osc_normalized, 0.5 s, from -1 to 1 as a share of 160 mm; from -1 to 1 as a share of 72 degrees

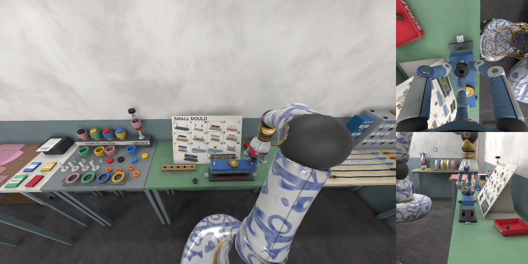R 425 -202 147, -1 0 -100, -73 68 1, 25, tips 0 -21 146, 17 10 146, -19 11 146. Base. Camera 24 141 702, 76 -9 -65, -11 -99 0

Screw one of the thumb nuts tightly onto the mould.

[-0.005, -0.003, -0.066, 0.000, 0.000, 0.000, 0.85, 0.000, 0.000, 0.000, 0.000, 0.000, 0.000, 0.000, 0.000, 0.000, 0.000, 0.000, 0.000]
